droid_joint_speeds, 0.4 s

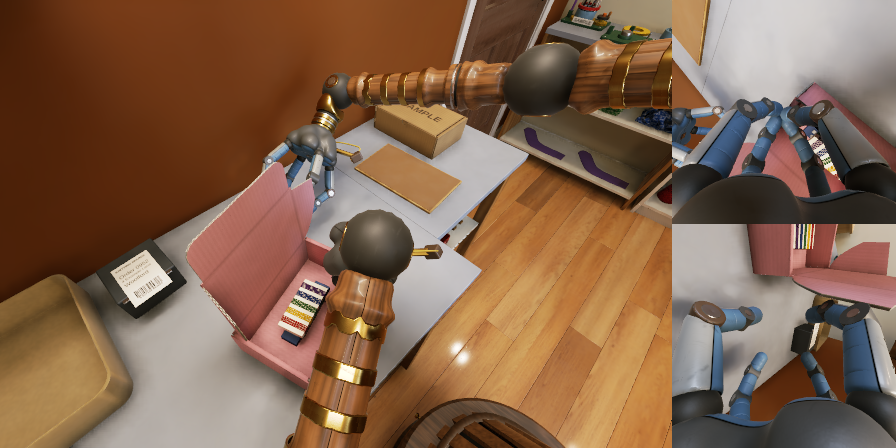R joints 21 63 -77 33 123 -83 -60, 805 -64 108, -21 82 -53, 59 54 60, 88, tips 0 -54 179, 54 0 179, 0 54 179, -53 0 179. L joints 46 36 -93 119 29 -82 63, 586 -50 96, 35 -36 -86, -93 -6 -36, 2, tips 0 7 174, 15 -1 179, 1 -15 179, -12 -4 176. Torso joints 406. Base. Camera 379 229 623, 44 -46 -77, -73 -68 -1

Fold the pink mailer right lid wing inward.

[0.00, 0.00, 0.00, 0.01, 0.00, 0.00, 0.01, 0.55, 0.000, 0.000, 0.000, 0.000, 0.000, 0.000, 0.000, 0.000, 0.000, 0.000, 0.000, 0.000, 0.00, 0.00, 0.00, 0.00, 0.00, 0.00, 0.00, 0.94, 0.000, -0.001, -0.001, -0.007, 0.001, -0.006, -0.001, 0.009, -0.005, 0.003, 0.003, -0.004, -0.001, 0.000, 0.000, 0.000]
